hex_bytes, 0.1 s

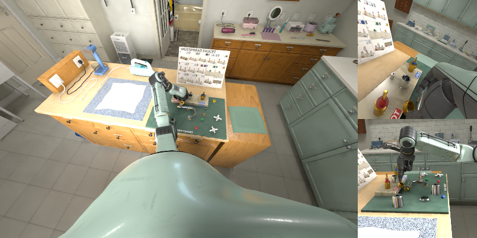R 18 662 636, 12 97 21, 99 -10 -11, 29, tips 19 22 149, 19 90 150, 8 52 89, -13 48 79. Camera 762, 0 83 56, 100 0 0

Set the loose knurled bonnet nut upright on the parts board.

7EF81083C8137547BFBEF800800800800800800800800800800800800
